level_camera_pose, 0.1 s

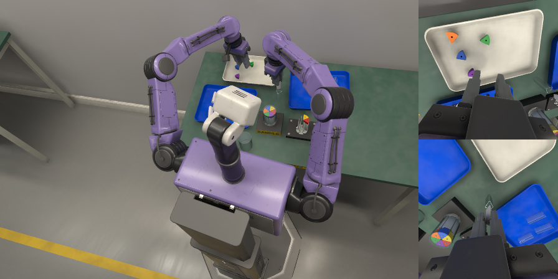R 71 1123 805, 1 100 -1, 63 0 78, 12. L -59 1168 942, 19 98 -8, 81 -20 -56, 30. Base. Camera 1257, -16 88 45, 98 17 0
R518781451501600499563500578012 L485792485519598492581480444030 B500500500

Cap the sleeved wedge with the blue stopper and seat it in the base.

R517783452516599494542499591008 L479797494503600498597496477030
